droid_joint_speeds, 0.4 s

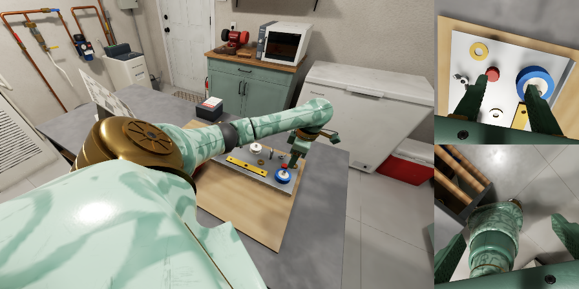R joints 79 46 -80 124 -139 117 -142, 374 -172 163, 0 0 -100, 0 -100 0, 110. L joints 53 36 -36 75 99 -134 11, 532 345 94, -3 4 -100, -84 -55 1, 48. Torso joints 392. Base. Head 64 42. Camera 85 75 575, 32 66 -68, 90 -44 0

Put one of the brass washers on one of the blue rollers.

[0.00, 0.00, 0.00, 0.00, 0.00, 0.00, 0.00, 0.00, 0.19, -0.31, 0.08, -0.93, -0.68, 0.75, -0.94, 0.61, 0.000, 0.000, 0.000, 0.000, 0.00, 0.00]
